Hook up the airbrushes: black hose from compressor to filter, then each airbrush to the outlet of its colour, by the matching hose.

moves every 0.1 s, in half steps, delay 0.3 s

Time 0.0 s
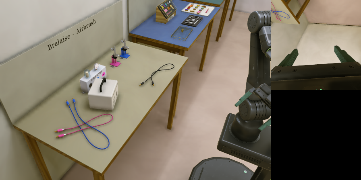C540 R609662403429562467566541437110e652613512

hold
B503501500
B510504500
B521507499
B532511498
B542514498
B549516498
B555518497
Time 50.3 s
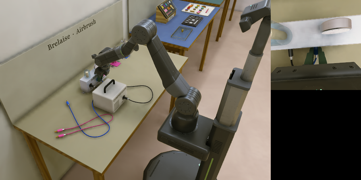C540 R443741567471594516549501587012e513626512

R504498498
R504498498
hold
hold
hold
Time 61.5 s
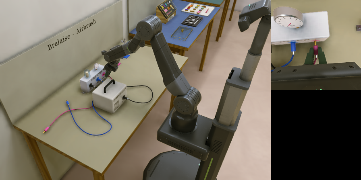C540 R454741580465591520549500587012e520623518

R489498506
R489498506502500504500
R486498508
R484498509
R481498511
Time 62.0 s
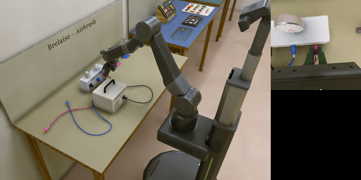C540 R452740581465591520549500587012e519625519

R482498510503500505500
R481498511
R479498511
hold
hold
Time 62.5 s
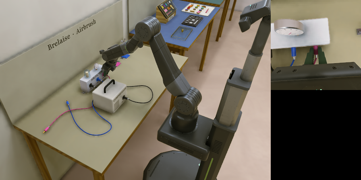C540 R451740582464591520550500587012e518625519

R484498509
R491498505
R498498501502500504500
R504498498500500500500
R504498498
hold
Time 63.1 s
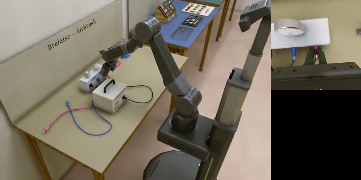C540 R451740582464591520550500587012e518625519

hold
hold
R504498498500500500516
hold
hold
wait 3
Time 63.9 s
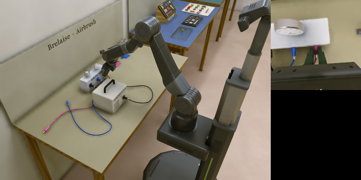C540 R451740582464591520550500587012e519625519

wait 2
R504484495
R507468492502498499503
R504456473502494499500
R495454453502488499500
R483458427504478500500
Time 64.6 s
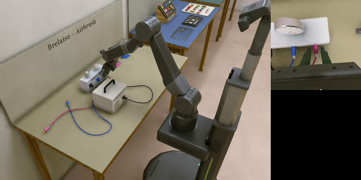C540 R452738581464591520550500587028e520623517

R472464411506470499500
R458470402505466497500
R449478402504464498500
R441486405504464500500
R436490407504464500500
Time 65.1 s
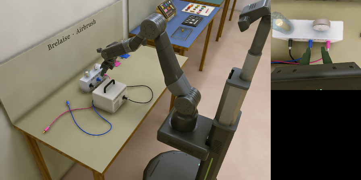C540 R447728565462591517533496594031e525617506

R434494408504464500500
R434496408504464500500
R438498406504464500500
R438496406503464501500
R438498406502464499500
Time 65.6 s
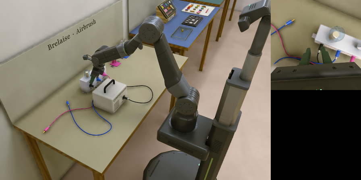C540 R430725540459591508500492600031e519618497

R436502407502462499500
R436502407500462500500
R438502406498462501500
R440502407497462499500
R440504407497462499500
